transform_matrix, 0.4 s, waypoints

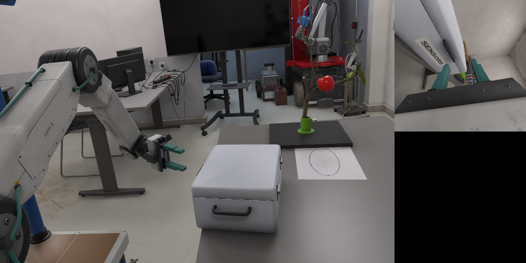R 428 550 136, 85 -53 -6, 3 -7 100, 50. Camera 644 -366 537, -16 93 -32, 99 13 -12
matrix: 0.528 0.033 0.848 0.428 0.848 -0.068 -0.525 0.550 0.040 0.997 -0.064 0.136; gripper: 0.050

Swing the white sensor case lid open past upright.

matrix: 0.491 0.001 0.871 0.429 0.871 -0.003 -0.491 0.547 0.002 1.000 -0.002 0.109
